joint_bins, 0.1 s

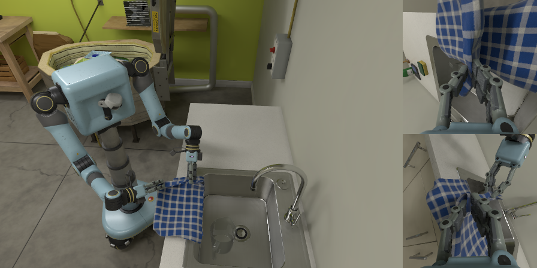R joints 27 -4 79 69 -89 51, 533 12 1008, 7 96 -29, 59 19 78, 3. L joints 31 -2 94 25 -93 55, 608 126 1008, 46 -45 -77, -55 53 -64, 4. Torso joints 512. Camera 1243 -339 2031, -56 47 -68, 65 76 -1

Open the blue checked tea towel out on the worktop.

127 127 124 133 126 123 0 125 132 131 132 126 127 0 128
